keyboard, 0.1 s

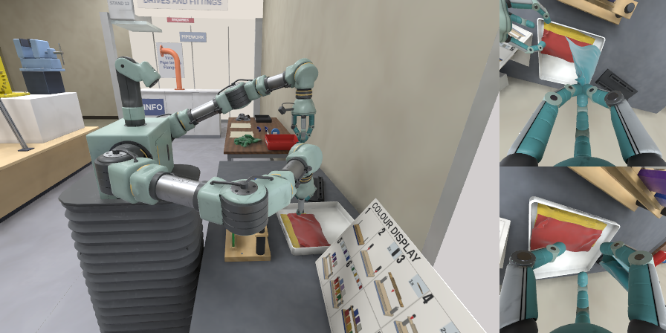R 179 436 762, 8 88 47, 3 -47 88, 60, tips 0 -38 147, 33 19 146, -33 19 146. L 209 240 918, 7 100 0, -77 5 64, 0, tips 0 7 148, 6 -5 149, -7 -5 149. Base. Camera 617, 1 37 93, 100 -1 0

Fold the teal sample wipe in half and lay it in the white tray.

R> a1 f1 w8 e1 x1 L> z7
